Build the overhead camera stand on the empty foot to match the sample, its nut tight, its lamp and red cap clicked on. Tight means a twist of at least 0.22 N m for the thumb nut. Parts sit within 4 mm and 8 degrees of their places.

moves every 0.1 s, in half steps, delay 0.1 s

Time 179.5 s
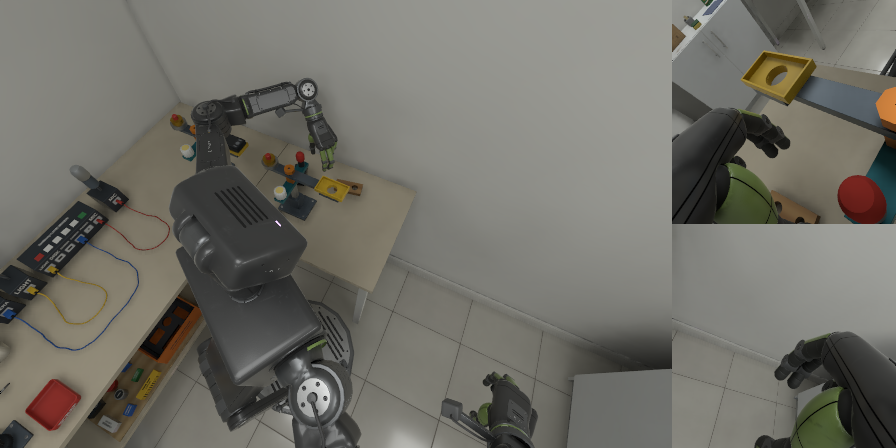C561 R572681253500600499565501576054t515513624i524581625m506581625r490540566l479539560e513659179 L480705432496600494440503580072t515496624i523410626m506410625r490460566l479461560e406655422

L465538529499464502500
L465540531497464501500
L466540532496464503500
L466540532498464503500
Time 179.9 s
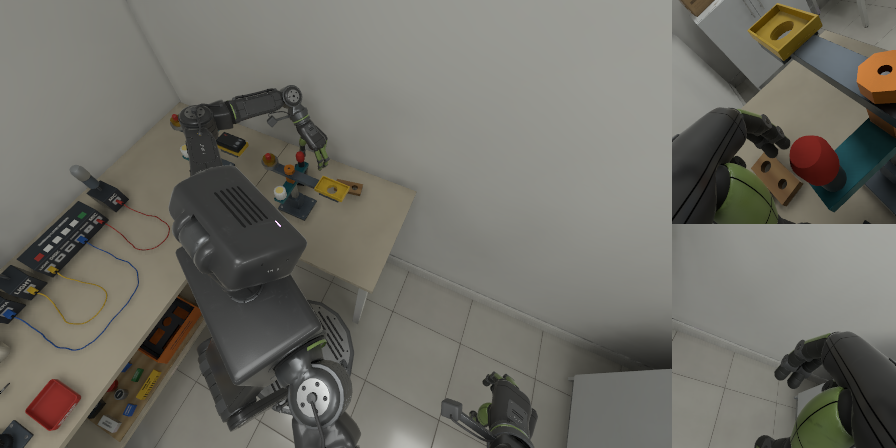C561 R572681253500600499565501576054t515513624i524581625m506581625r490540566l479539560e513659179 L472714439497600491421503561072t515496624i523410626m506410625r490460566l479461560e398656419

L467540530499462502500
L465540529499462502500
L465540531498464503500
L467542530498464503500
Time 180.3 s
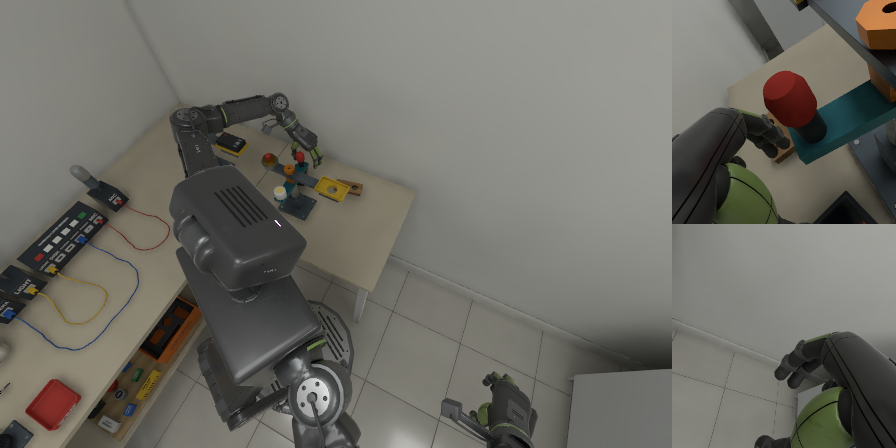C561 R572681253500600499565501576054t515513624i524581625m506581625r490540566l479539560e513659179 L465723446498599488407502536072t515496624i523410626m506410625r490460566l479461560e392656416

L471542527499468502500
L479538518499478502500
L488528509500488500500
L496516503
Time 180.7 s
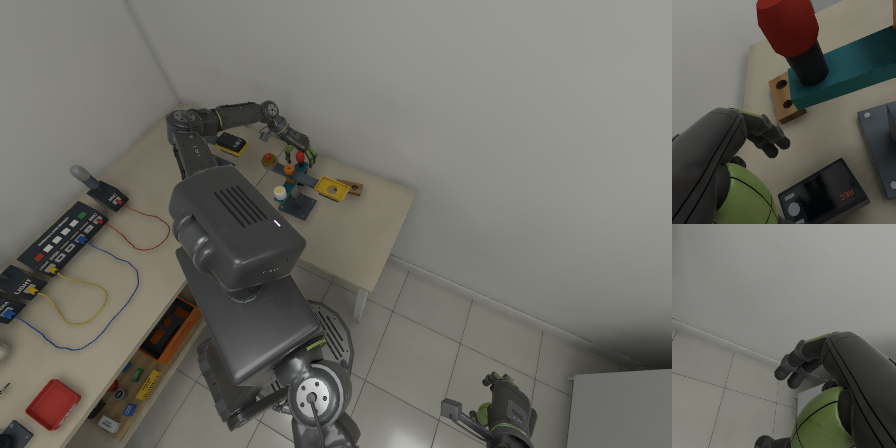C561 R572681253500600499565501576054t515513624i524581625m506581625r490540566l479539560e513659179 L459732452499599486401501514072t515496624i523410626m506410625r490460566l479461560e390656415

hold
hold
hold
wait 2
L503498499
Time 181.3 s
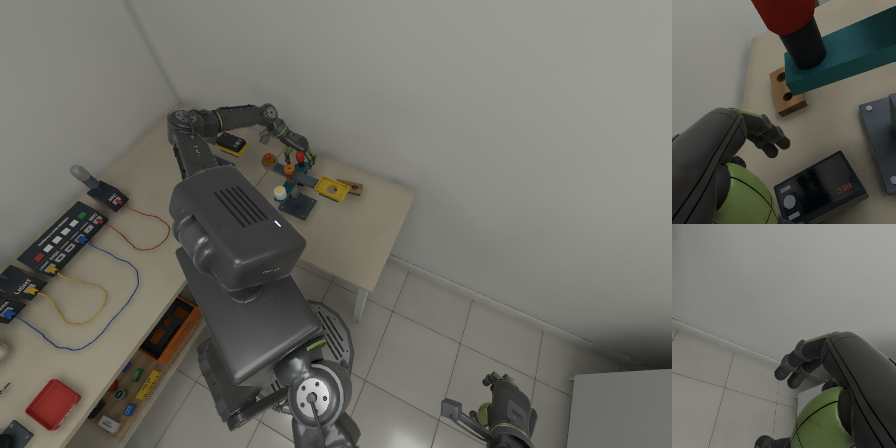C561 R572681253500600499565501576054t515513624i524581625m506581625r490540566l479539560e513659179 L458734452499599486401501512072t515496624i523410626m506410625r490460566l479461560e390657415

L504498497
hold
hold
hold
Re494490499 L497512501502498501500t500495500i500504500m500505500e505492503
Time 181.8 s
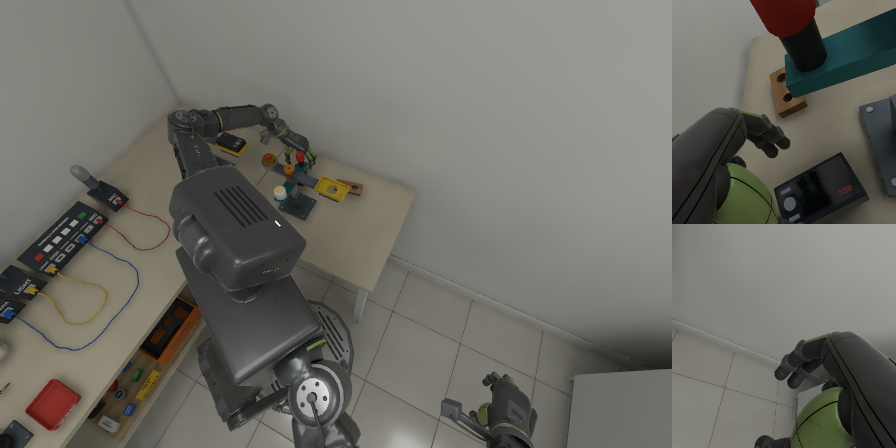C561 R572681253500600499565501576054t515513624i524581625m506581625r490540566l479539560e513659179 L459734452499599486401501512072t515496624i523410626m506410625r490460566l479461560e391657415

L492528502502496501500
L495538502i500504500m500505500
L498540499t500496500i500504500m500505500
L501528498t500496500i500504500m500505500
